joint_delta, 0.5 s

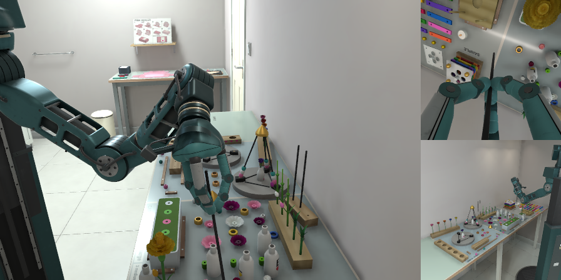R joints -22 50 90 -58 -108 -122, 629 88 291, 32 -13 -94, -37 90 -25, 0, tips 0 -9 152, 7 4 152, -7 4 152. Torso joints 675. Base. Camera 923 -330 620, -53 76 -36, 83 56 -3

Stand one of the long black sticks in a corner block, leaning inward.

R499499503498498499499t500510494i487493492m513491491 B409490629
